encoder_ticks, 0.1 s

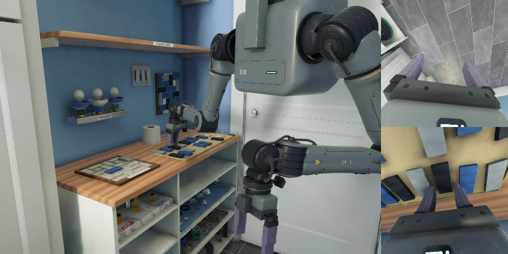R joints 3 17 99 81 -36 -91 -3, 61 -753 38, 8 -13 -99, 87 50 0, 45. L joints -28 16 -16 131 12 -95 9, 268 218 55, 9 5 -99, 2 100 5, 94. Torso joints 535. Base. Camera 677 685 465, -45 -87 -21, -89 46 0
2086,2242,3173,2971,1644,1015,2011,45,1724,2227,1864,3534,2181,965,2151,94,535,0,0,2048

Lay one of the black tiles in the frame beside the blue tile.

2076,2240,3165,2956,1650,1034,2013,45,1724,2227,1864,3534,2181,965,2151,94,535,0,0,2048
